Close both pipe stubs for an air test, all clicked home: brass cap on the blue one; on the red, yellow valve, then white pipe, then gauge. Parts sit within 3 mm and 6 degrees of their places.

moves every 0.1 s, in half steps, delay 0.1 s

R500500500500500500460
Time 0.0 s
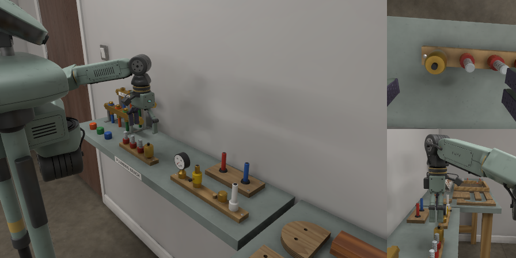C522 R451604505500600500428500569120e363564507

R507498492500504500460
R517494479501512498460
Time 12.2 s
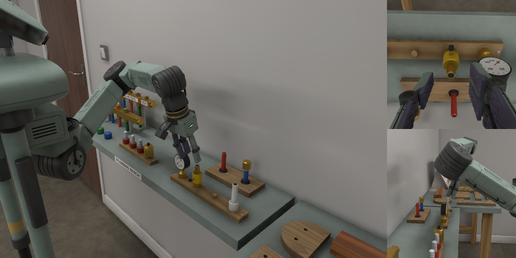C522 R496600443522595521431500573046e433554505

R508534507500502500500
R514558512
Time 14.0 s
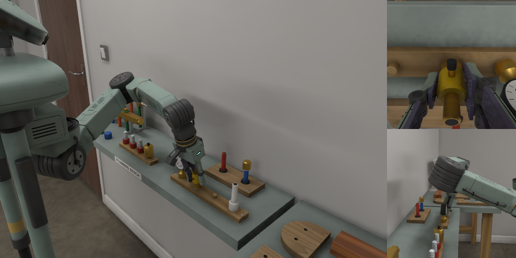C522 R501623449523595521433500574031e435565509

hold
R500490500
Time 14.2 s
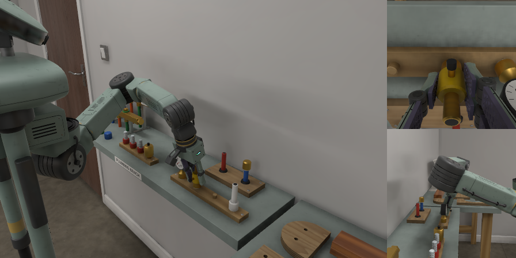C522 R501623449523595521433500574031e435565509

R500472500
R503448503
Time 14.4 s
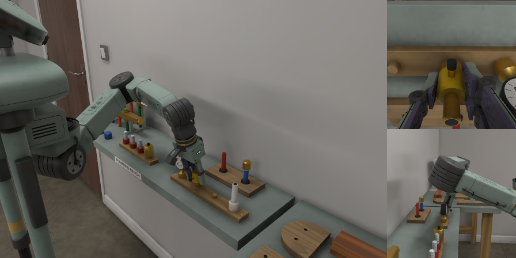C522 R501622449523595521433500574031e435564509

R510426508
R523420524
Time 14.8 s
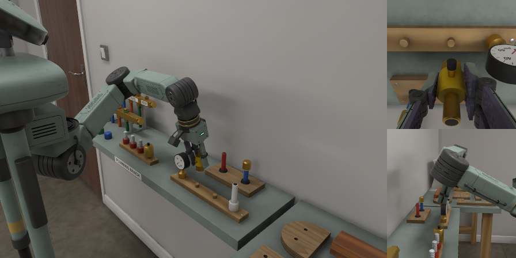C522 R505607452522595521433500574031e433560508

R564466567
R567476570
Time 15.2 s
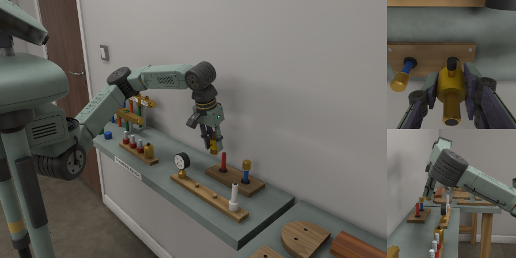C522 R516600464522595521432499574031e434560507

R543488543
R526492528
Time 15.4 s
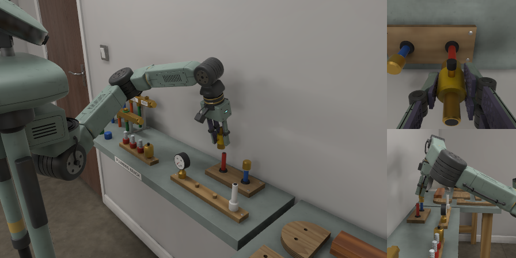C522 R524598472522595521432499574031e436560507

hold
R502500501
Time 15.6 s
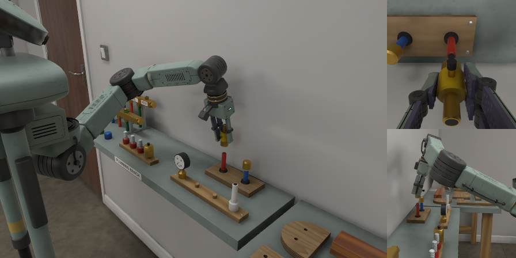C522 R525597474522595521433500574031e437561507

hold
hold
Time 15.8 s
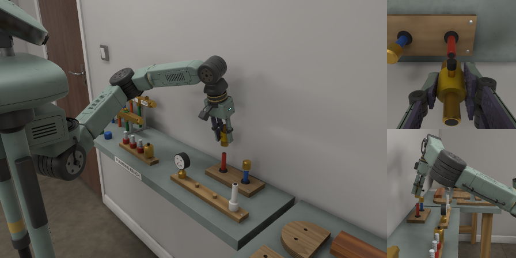C522 R526597474522595521433500574031e437561507

R500516500
R500532500
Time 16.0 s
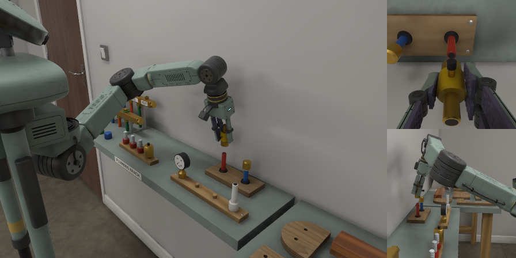C522 R526598474523595521433500574031e437561507

R500536500
R500532500
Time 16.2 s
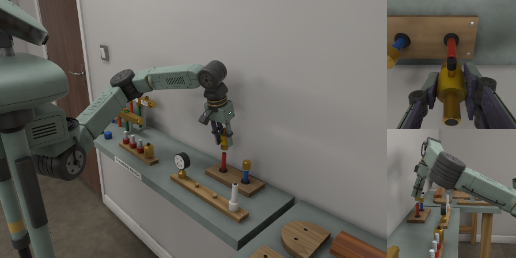C522 R526602474522595521433499574031e437562507

R500530500
R500530500
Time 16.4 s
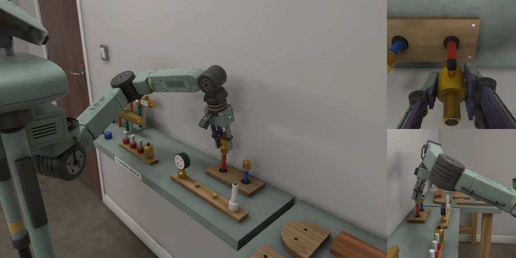C522 R526605474522595521433499574031e437563508

R500534500
R502540501499500502500
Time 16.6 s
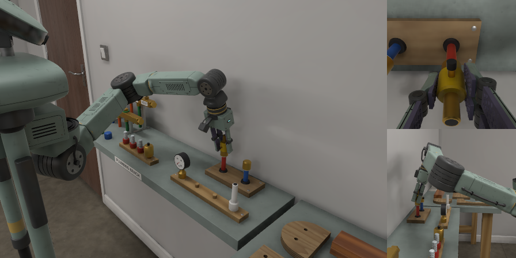C522 R526608474523595521432499574031e437565509

R503542503497500503500
R505546504
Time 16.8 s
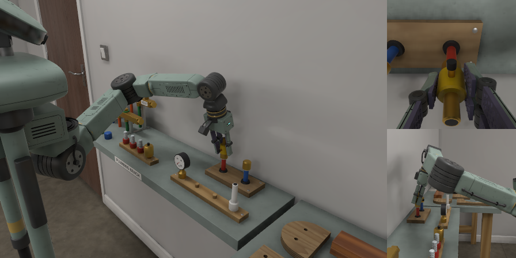C522 R526610474523595522432499574031e437566509

R505544504496500505500
R505544504
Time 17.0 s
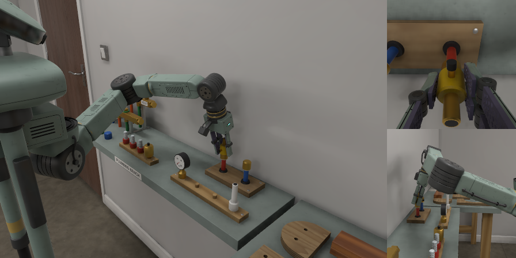C522 R526611474523595521432500574032e437566509

hold
R505534504499500502500
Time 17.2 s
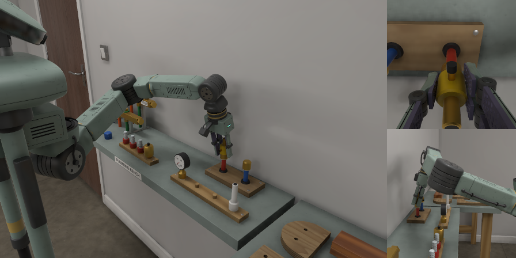C522 R526611474522595520432500574031e437567509

hold
R504524502
R502514501500500500500
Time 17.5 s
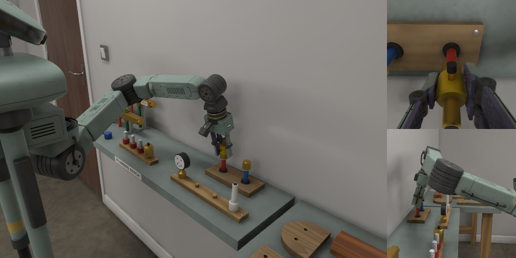C522 R526611474522595520432500574030e437567509

R500504500503500499500
R499496497
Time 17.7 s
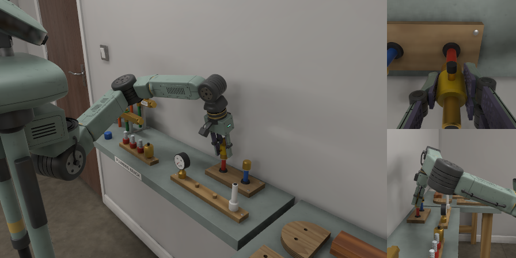C522 R526611474522595520432500574030e437567509

R499494497
hold
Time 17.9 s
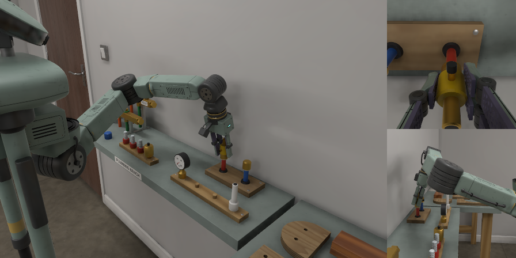C522 R526611474522595521432499574030e437566509

hold
R499494497501500498518
hold
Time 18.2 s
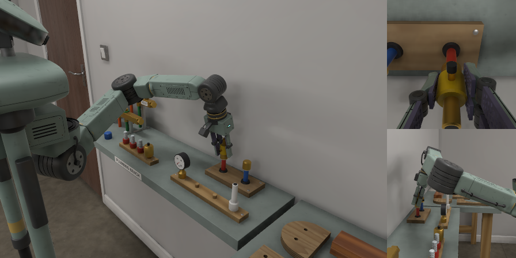C522 R526611474522595521432499574030e437566509

R500496500500500500500
hold
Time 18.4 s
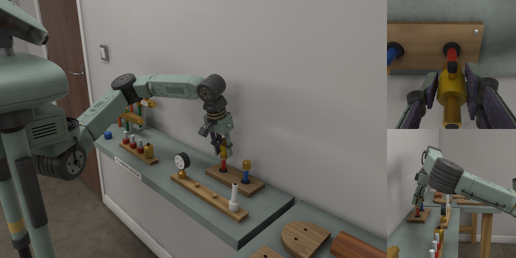C522 R525611474523595522432500574037e437566509

hold
hold
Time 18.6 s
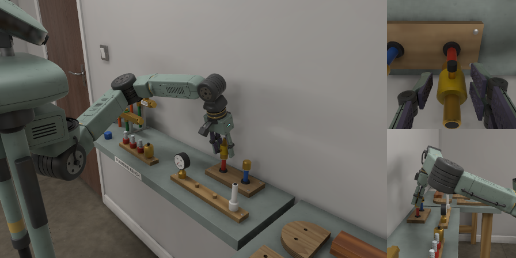C522 R526611474522595521432499574048e437566509

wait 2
R492484493
R483464484
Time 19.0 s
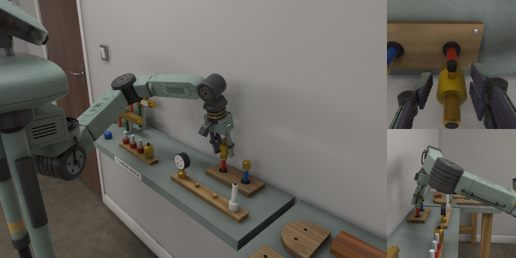C522 R526611474522595521432499574048e437566509

R474440474e492474493
R467426465500500500488e492466488
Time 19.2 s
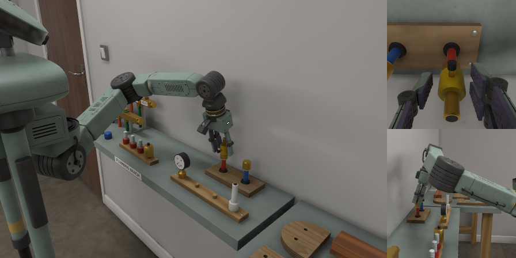C522 R524607473523595521432499574048e436564509

R466426450e499460480
R471434434
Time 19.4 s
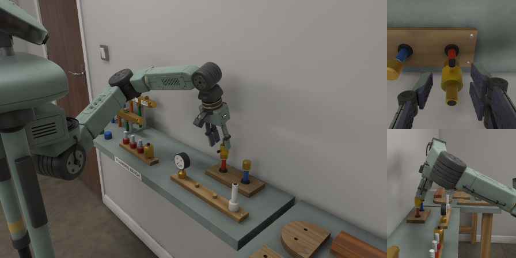C522 R522601470523595521432500574048e435561508

R484460416503500499500
R496486403e551488465
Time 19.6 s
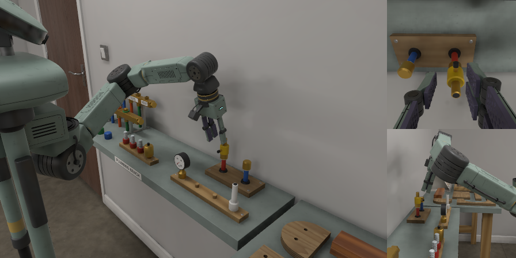C522 R517592462523595522432500574036e436556505

R506510399503500497500e571510464
R515522400e571508458
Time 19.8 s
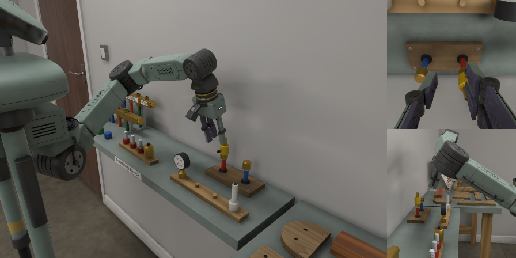C522 R516590452524594523432499574036e440554501

R515528400502500496500
R515526400502500496500
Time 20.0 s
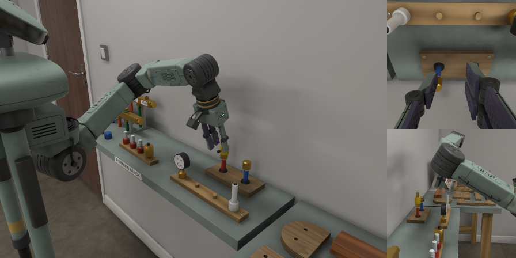C522 R517591444525594524432499573036e448555496

R515528400502502496500e569508442
R515526409e572526445
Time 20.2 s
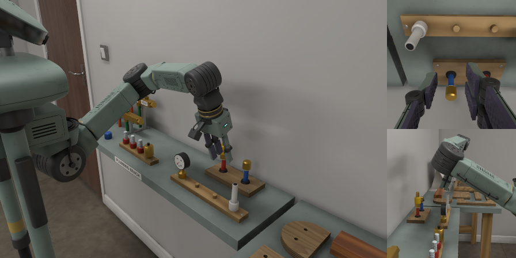C522 R519595431526593525432499573036e454554490

R511522429501500498500e556522453
R507514451
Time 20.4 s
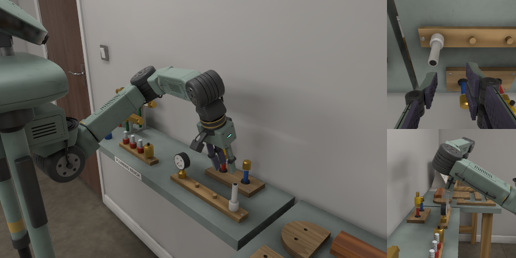C522 R521598421527593525433500574036e462556484

R503504476
hold
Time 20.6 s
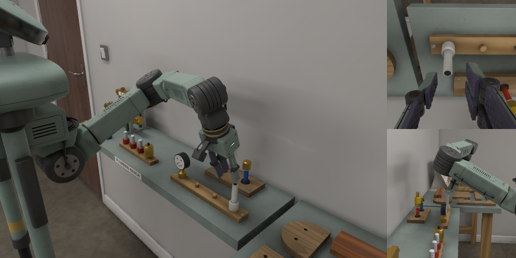C522 R522599416527593526432499574036e466557480

hold
hold
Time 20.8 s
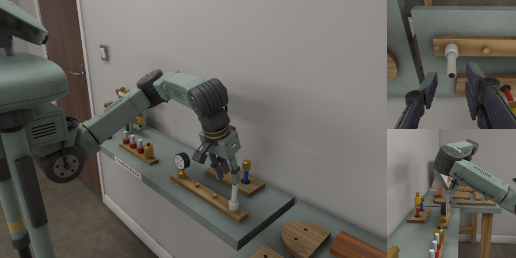C522 R522600415527593526432500573036e466557479

R506522507
R514546514
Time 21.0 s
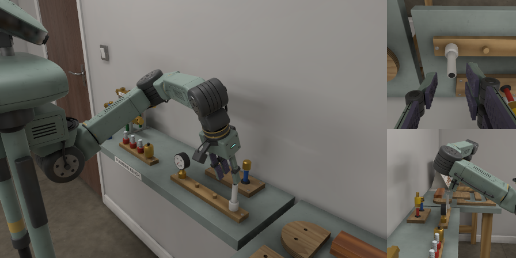C522 R522599415527593525432500574036e466557479

R521570522
R523578522
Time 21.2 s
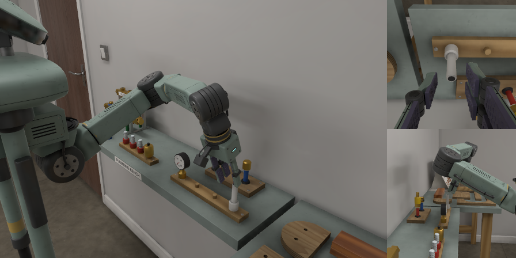C522 R523602416527593526432500574036e467559481

R520570519
R513548512
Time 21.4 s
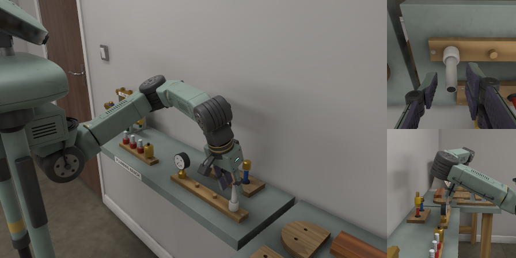C522 R525610418527593526432500574036e468563483

R507522505
R502508501
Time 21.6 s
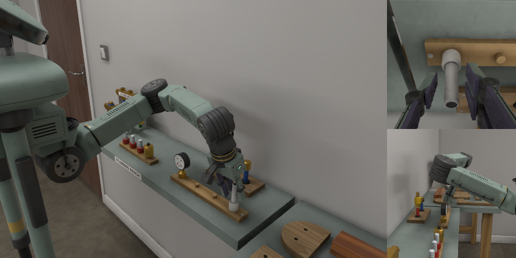C522 R527617420527593525432500574036e468565484

R500500500
hold
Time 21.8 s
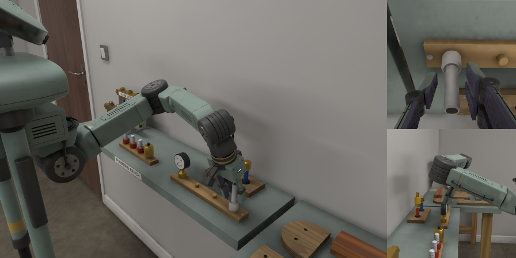C522 R528619420527593525432500574036e468566484

R500498500500500500464
hold
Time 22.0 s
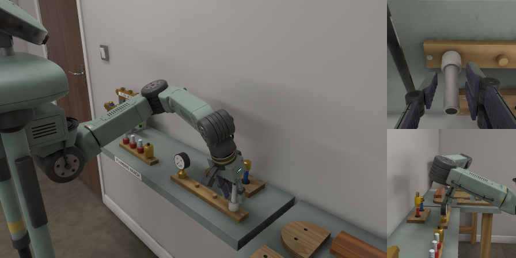C522 R528619420527593525432500574036e468566484

hold
hold
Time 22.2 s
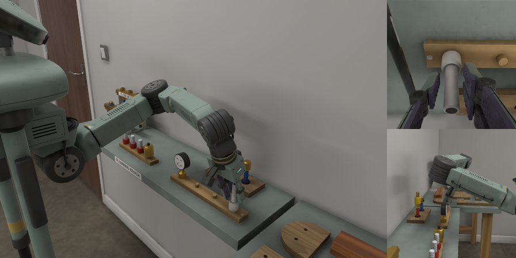C522 R528619420527593525432500574026e468566484

hold
hold
